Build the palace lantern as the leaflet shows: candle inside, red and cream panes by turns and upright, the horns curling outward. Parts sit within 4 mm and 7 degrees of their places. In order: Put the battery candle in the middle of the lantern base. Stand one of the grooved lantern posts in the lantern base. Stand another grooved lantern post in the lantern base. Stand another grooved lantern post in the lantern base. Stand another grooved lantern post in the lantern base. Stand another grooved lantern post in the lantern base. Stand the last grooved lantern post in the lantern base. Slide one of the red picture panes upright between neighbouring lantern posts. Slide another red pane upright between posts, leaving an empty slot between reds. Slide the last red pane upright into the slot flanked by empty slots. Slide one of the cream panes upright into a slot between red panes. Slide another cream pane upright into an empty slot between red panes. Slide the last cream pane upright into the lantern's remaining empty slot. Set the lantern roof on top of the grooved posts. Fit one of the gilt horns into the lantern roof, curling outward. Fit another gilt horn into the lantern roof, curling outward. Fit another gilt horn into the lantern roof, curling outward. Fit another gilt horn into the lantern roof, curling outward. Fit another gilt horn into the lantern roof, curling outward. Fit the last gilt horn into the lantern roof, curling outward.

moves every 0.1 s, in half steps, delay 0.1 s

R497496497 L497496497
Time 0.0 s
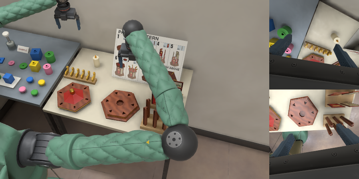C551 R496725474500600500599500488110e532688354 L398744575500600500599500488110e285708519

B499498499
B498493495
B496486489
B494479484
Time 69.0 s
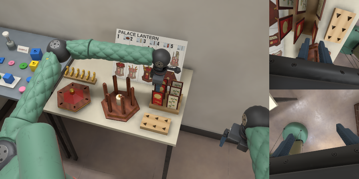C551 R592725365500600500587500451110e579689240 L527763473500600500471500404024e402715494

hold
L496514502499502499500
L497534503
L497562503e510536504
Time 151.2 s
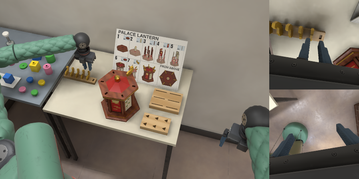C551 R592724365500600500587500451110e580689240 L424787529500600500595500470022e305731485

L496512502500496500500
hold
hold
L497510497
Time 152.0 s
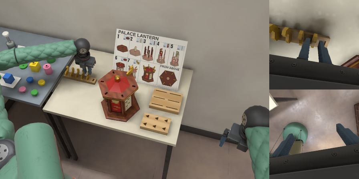C551 R592725365500600500587500451110e580689240 L424796529499600500595501470022e305735485

L499532499
L499514499
hold
hold
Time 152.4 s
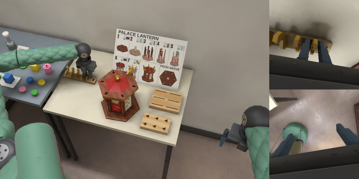C551 R592724365500600500587500451110e580689240 L424801529499600500595501470022e305736485

L499496499500500500478
hold
hold
hold
hold
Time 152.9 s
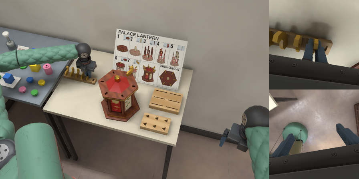C551 R592724365500600500587500451110e580689240 L424801528499600500595501470008e305736485

hold
L497484500
L499468499
L499440499501508499500
L503416497501516499500e509474503
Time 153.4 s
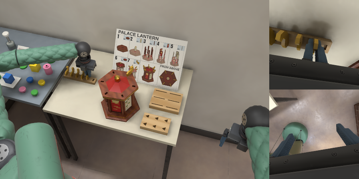C551 R592724365500600500587500451110e580689240 L424797528499600500595501470008e305734485

L507400496500522500500e513464504
L515392492499528501500e524462509
L524396489499532501500e530466512
L535394486500536500500e539462514
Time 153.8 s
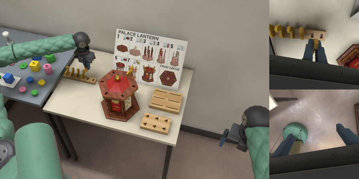C551 R592724365500600500587500451110e580689240 L426776527500600500588500453008e308726486

L547406478500536500500
L561414472500538500500
L578430466500540500500
L585448464500538500500e580472525
